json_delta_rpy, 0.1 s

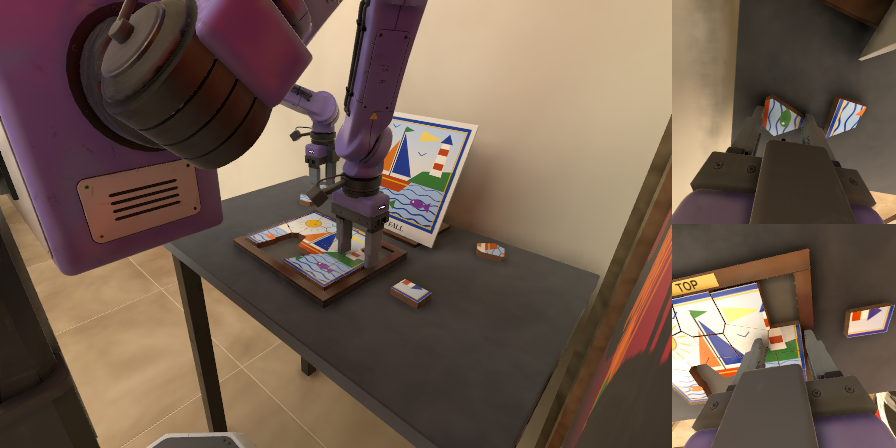R 384 -169 835, 0 0 -100, -5 -100 0, 57. L 620 155 821, 0 0 -100, -100 -8 0, 55. Base. Camera -75 -531 1179, 66 60 -44, 68 -73 2

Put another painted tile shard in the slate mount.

{"right": {"position": {"x": 0.5, "y": -0.7, "z": 4.0}, "rotation": {"roll": 0.0, "pitch": 0.0, "yaw": 0.4}}, "left": {"position": {"x": -0.9, "y": -0.3, "z": 5.0}, "grip": 0.48}}
